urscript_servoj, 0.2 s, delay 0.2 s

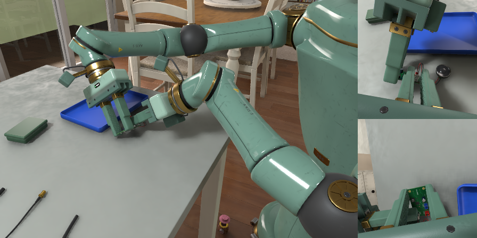R joints 102 13 -62 40 146 -116 20, 685 -69 28, -23 64 -73, 64 -47 -61, 29. L joints 92 14 -75 101 55 -77 53, 647 -88 34, 66 -49 -58, -71 -65 -26, 11. Torso joints 116. Camera 702 462 371, -23 -82 -52, -97 26 2
servoj([1.7741, 0.2289, -1.0870, 0.6950, 2.5437, -2.0187, 0.3462]) # right
rq_move(188) # right
servoj([1.6109, 0.2420, -1.3045, 1.7572, 0.9548, -1.3413, 0.9314]) # left
rq_move(229) # left
set_torso([0.116])

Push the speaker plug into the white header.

servoj([1.7738, 0.2295, -1.0871, 0.6979, 2.5436, -2.0187, 0.3461]) # right
rq_move(255) # right
servoj([1.6201, 0.2331, -1.3034, 1.7475, 0.9644, -1.3459, 0.9252]) # left
rq_move(209) # left
